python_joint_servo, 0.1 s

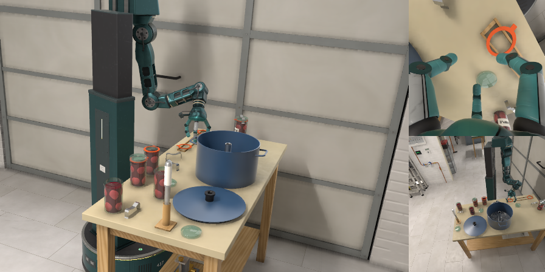R joints 53 1 114 -43 -109 -107, 201 -279 83, -1 0 -100, 79 61 -1, 81, tips 0 -49 153, 42 24 152, -42 24 153. Torso joints 699. Base. Camera -1259 -1636 793, 70 63 -33, 68 -73 7
arm.servo_j([0.918, 0.026, 1.984, -0.759, -1.900, -1.871])
arm.gripper.move(0.081)
arm.move_thumb(0.000, -0.049, 0.153)
arm.move_index(0.042, 0.024, 0.152)
arm.move_middle(-0.042, 0.024, 0.153)
torso.move(0.699)
base.move(0.000, 0.000, 0.000)

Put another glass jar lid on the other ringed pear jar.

arm.servo_j([0.786, 0.103, 1.831, -0.726, -1.842, -1.806])
arm.gripper.move(0.082)
arm.move_index(0.042, 0.025, 0.152)
arm.move_middle(-0.043, 0.025, 0.153)
